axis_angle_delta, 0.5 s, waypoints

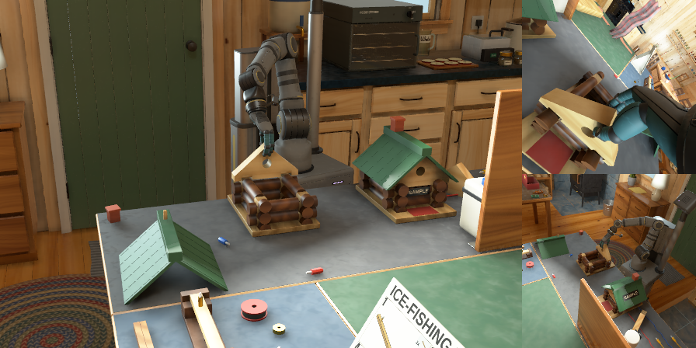R 275 -235 979, -2 -2 -100, 98 -18 -1, 28, tips 14 18 105, 18 59 105, 3 59 105. Base. Camera 1806 -1110 1573, -82 46 -35, 49 87 0

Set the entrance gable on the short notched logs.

position: 0.0 0.0 -1.1; rotation: 0.94 -0.33 0.06 0.1; gripper: 1.3; thumb: 0.0 2.3 -0.7; index: -0.1 -1.4 -0.4; middle: 0.0 -0.7 -0.3
base: 0.0 0.0 0.0
